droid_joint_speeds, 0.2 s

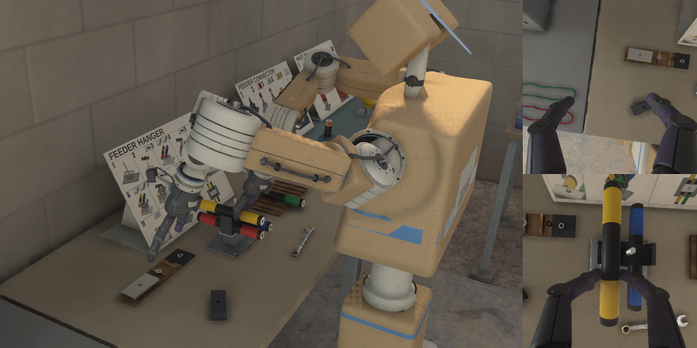R joints 99 -10 -116 87 -67 -13 -82, 432 -23 115, 40 0 -92, 0 -100 0, 20, tips 0 -18 145, 0 19 146. L joints 136 55 -128 128 -71 -1 -103, 389 366 245, 34 6 -94, 17 -99 0, 105, tips 0 61 146, 0 -60 147. Torso joints 588. Base. Camera -251 1210 894, 41 -81 -43, -88 -47 4

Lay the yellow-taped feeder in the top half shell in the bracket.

[-0.03, 0.00, -0.02, 0.00, 0.04, -0.05, 0.01, 0.95, 0.000, 0.000, 0.000, 0.000, 0.000, 0.000, 0.00, 0.00, 0.00, 0.00, 0.00, 0.00, 0.00, 0.17, 0.000, 0.000, 0.000, 0.000, 0.000, 0.000, 0.000, 0.000, 0.000, 0.00]
